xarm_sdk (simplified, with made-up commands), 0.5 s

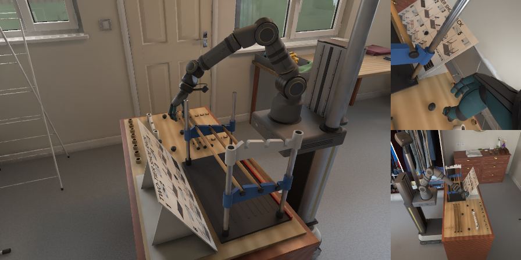R 538 -94 188, 0 0 -100, 93 36 0, 31, tips 13 18 105, 20 61 106, 5 61 105. Base. Camera 754 856 704, -25 -82 -51, -95 30 -2
arm.set_servo_cartesian([537.6, -93.7, 188.4, -179.8, 0.0, 111.4])
arm.set_gripper_position(324)
arm.move_thumb(12.9, 17.8, 104.9)
arm.move_index(20.2, 61.2, 105.7)
arm.move_middle(5.3, 61.0, 105.4)
base.move(0.0, 0.0, 0.0)

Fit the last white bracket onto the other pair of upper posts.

arm.set_servo_cartesian([622.9, -178.2, 112.0, -180.0, -0.1, 93.6])
arm.set_gripper_position(322)
arm.move_thumb(13.0, 17.8, 104.9)
arm.move_index(20.3, 61.1, 105.7)
arm.move_middle(4.6, 60.5, 104.5)
base.move(0.0, 0.1, 0.0)
